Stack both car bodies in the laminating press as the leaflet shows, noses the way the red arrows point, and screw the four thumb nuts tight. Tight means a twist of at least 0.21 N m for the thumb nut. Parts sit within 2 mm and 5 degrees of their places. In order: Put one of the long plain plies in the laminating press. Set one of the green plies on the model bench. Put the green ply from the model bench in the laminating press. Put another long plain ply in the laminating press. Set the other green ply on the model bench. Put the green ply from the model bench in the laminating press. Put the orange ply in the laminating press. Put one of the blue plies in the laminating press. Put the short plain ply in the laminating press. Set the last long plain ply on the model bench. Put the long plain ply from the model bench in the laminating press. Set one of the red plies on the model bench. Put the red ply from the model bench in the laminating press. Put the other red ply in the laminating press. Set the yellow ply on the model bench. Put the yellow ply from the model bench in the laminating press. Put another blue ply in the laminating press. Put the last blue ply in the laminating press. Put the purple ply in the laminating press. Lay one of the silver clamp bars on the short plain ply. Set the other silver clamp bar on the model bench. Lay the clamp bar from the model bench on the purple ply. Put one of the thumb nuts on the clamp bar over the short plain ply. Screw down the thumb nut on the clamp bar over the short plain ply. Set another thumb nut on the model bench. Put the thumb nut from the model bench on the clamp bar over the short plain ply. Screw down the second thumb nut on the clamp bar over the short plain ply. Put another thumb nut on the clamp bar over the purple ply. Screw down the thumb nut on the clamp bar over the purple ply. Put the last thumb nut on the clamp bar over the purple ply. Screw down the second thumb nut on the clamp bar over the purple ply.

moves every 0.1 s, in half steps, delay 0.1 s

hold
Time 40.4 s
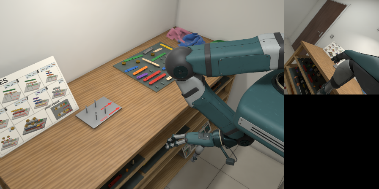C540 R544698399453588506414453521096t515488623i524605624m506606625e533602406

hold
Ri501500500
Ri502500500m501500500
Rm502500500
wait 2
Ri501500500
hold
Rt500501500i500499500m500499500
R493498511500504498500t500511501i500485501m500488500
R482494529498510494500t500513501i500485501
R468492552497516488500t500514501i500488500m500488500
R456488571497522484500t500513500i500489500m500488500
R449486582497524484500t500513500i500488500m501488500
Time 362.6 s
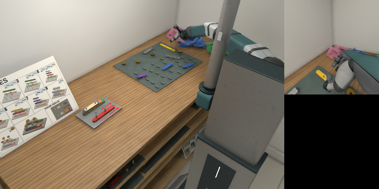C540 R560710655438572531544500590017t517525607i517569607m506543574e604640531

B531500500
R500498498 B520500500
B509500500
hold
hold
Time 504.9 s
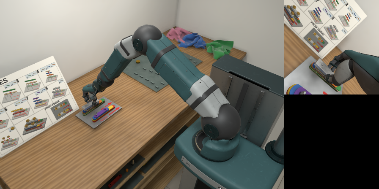C540 R442717490501600504424498564018t515530624i523563625m506563625e508598433

hold
R498498502
R498500502
hold
hold
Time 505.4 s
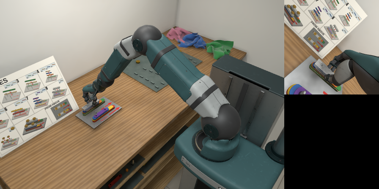C540 R442718490501600504423498564018t515530624i523563625m506563625e508598433

hold
hold
R500500500
R500502500
hold
R500502500
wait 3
Rt502515496i499492498m500493498
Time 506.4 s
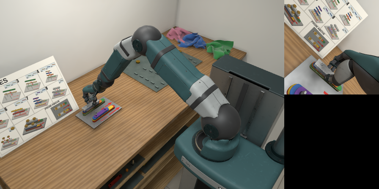C540 R442718490501600504423498564018t515530624i523563625m506563625e508598433

Rt501500500i500499500m500499500
Rt500498500i500502500m500502500
Rt500497500i500504500m500504500
Rt500494500i500508500m500508500
R500500500t500494500m500506500
Rt500496500i500503500
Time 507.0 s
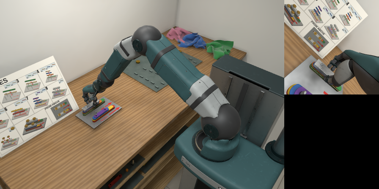C540 R442718490501600504423498564030t515524624i523570625m506570625e508598433

Rt500499500
hold
hold
R500490500
R500470500
R500454500
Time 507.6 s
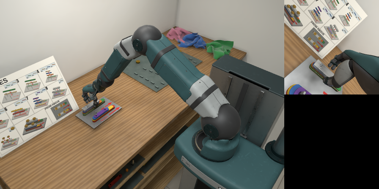C540 R442717490501600504423498564034t515522624i523571625m506572625e508598433

R500450500
R500462500
R500480500
R500494500
hold
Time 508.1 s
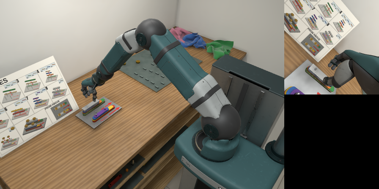C540 R442708490501600504424498564034t515522624i523571625m506572625e510592431

hold
Rt500499500i500502500m500499500
Rt500492502i499510502m500492496
Rt500480502i496523502m499476477
Rt500472499i495528499m500475462
Rt501475497i495522496m500485462
Ri495511496m501495477
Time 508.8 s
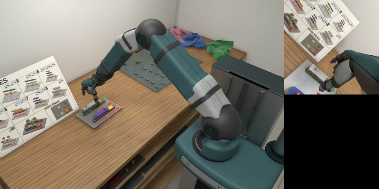C540 R442708490501600504424498564063t515495625i519601626m505545588e510592431

Ri497505498m501498490
Rm500499494
Rm500500495
hold
R496500510498504502500t500511501i500488501
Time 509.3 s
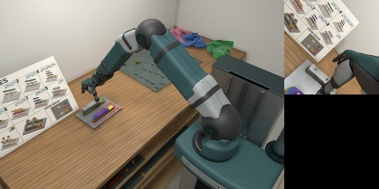C540 R442708490501600504424498564071t515488623i516605624m506544575e510592431

R490500527495512507500
R482502548492522511500t500514500i500487500
R473504567487532516500t499512500i499488500
R469504582485538520500t499513500i499487500
R465504590484540522500t500514500i500487500
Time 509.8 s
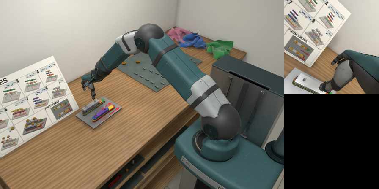C540 R437708501492600497437497578043t515506624i515585625m506544574e510597435

R465502592484540522500t500512500i500489500
R468502588486538522500t500509500i500495500
R472502576489534520500t500502500i500497500
R478504561491528519500t500502500
R485502540494518513500i500495499
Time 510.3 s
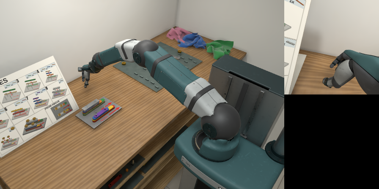C540 R429709522472595490466500594024t515520624i515574625m506543574e508616443

R493500519t501510498i501487498m500500498
R499500506t500504499i500496499m500500499
Rt500499500i500504501m500500501
hold
B498500500
